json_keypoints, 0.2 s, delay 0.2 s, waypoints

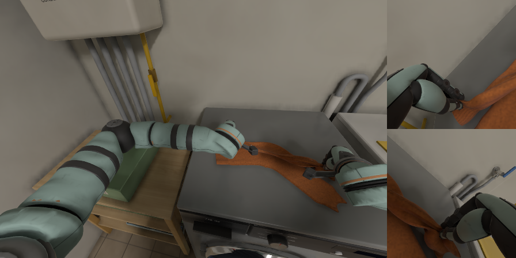R 584 -198 908, 37 -7 -93, 91 -18 38, 0, tips 12 31 105, 18 41 105, 4 41 106. L 614 104 910, 37 7 -93, -91 -19 -38, 0, tips 11 -32 105, 21 -38 104, 4 -42 107. Base. Head 24 28. Camera 191 36 1302, 69 35 -64, 39 -92 -9
{"right": {"points": [539.7, -189.0, 1019.5, 575.1, -195.8, 904.6, 593.3, -199.5, 912.1], "thumb": [11.9, 31.0, 105.5], "index": [18.0, 40.8, 105.1], "middle": [4.3, 40.7, 106.0]}, "left": {"points": [569.4, 95.3, 1021.3, 604.6, 101.7, 906.3, 622.8, 105.5, 913.8], "thumb": [11.1, -31.7, 105.4], "index": [21.0, -37.7, 104.0], "middle": [3.5, -42.2, 106.7]}, "base": [0.0, 0.0, 0.000], "head": [0.413, 0.492]}

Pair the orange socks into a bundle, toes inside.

{"right": {"points": [494.4, -187.3, 993.5, 527.2, -194.0, 877.9, 545.7, -197.0, 885.0], "thumb": [14.7, 52.2, 97.4], "index": [16.0, 29.7, 100.2], "middle": [4.2, 33.7, 102.3]}, "left": {"points": [527.6, 105.1, 996.8, 558.3, 110.8, 880.5, 577.6, 114.4, 887.7], "thumb": [14.1, -52.9, 97.0], "index": [16.2, -30.0, 100.2], "middle": [4.1, -33.5, 102.1]}, "base": [0.1, 0.1, 0.000]}
